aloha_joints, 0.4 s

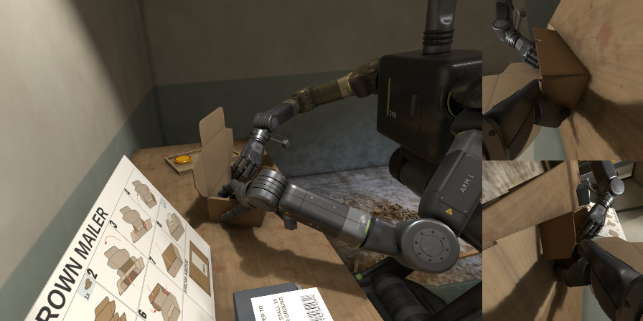R joints 60 53 -70 105 71 -35 -51, 527 -149 825, 58 1 -81, 4 100 5, 0, tips 19 45 122, 20 57 126, 4 53 125, -13 49 122, -27 51 108. L joints 43 23 -32 85 73 -59 -101, 597 65 833, 71 -24 -66, 31 95 -1, 4, tips 20 -42 123, 21 -60 124, 5 -61 125, -13 -62 121, -27 -62 109. Torso joints 249. Base. Camera 595 757 1277, -7 -92 -39, -99 10 -6
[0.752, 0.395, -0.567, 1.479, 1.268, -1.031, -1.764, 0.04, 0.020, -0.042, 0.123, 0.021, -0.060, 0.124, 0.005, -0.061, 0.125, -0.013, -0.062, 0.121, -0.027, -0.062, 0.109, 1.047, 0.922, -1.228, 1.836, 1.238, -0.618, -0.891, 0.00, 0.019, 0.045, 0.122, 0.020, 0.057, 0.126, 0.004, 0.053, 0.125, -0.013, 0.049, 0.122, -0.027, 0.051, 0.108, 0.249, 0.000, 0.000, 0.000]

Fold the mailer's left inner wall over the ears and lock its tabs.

[0.698, 0.393, -0.559, 1.472, 1.280, -0.955, -1.870, 0.00, 0.020, -0.072, 0.106, 0.020, -0.048, 0.119, 0.005, -0.053, 0.121, -0.012, -0.058, 0.119, -0.027, -0.061, 0.109, 1.046, 0.919, -1.231, 1.829, 1.250, -0.617, -0.898, 0.00, 0.016, 0.073, 0.107, 0.020, 0.034, 0.116, 0.005, 0.043, 0.119, -0.012, 0.045, 0.121, -0.027, 0.051, 0.108, 0.248, 0.000, 0.000, 0.000]
